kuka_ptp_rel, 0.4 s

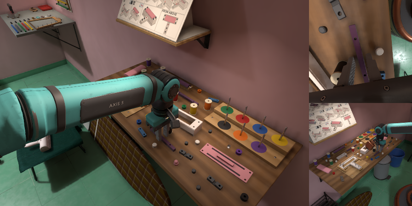R joints -3 -8 116 0 73 -84, 557 25 28, 0 0 -100, -100 6 0, 24. Camera 214 -334 588, 51 59 -63, 74 -67 -3

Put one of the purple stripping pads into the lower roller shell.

PTP_REL {A1 0.10, A2 0.05, A3 0.19, A4 0.00, A5 -0.24, A6 -0.10}
